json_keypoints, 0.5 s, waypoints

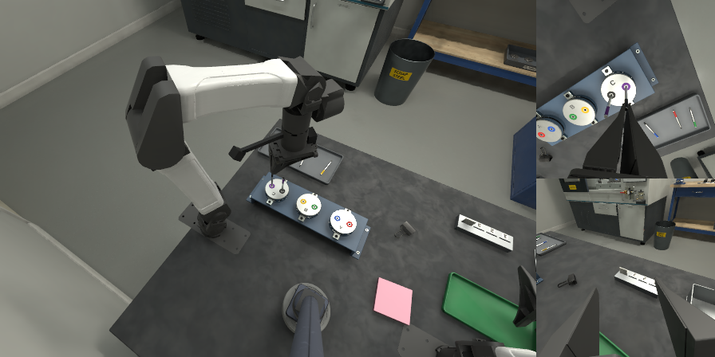R 283 -368 128, 80 53 -27, 58 -81 14, 75. L 222 209 127, 0 0 -100, 69 73 0, 4. Camera -99 36 633, 48 28 -83, 51 -86 0
{"right": {"points": [187.0, -432.0, 160.3, 256.0, -330.2, 121.1, 310.8, -406.7, 134.3]}, "left": {"points": [222.7, 208.7, 247.3, 230.6, 217.3, 127.2, 214.2, 200.1, 127.3]}}

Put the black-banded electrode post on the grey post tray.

{"right": {"points": [186.8, -432.1, 160.3, 256.0, -330.4, 121.1, 310.7, -407.0, 134.3]}, "left": {"points": [223.8, 211.1, 248.0, 220.7, 221.4, 128.1, 226.2, 202.2, 128.0]}}
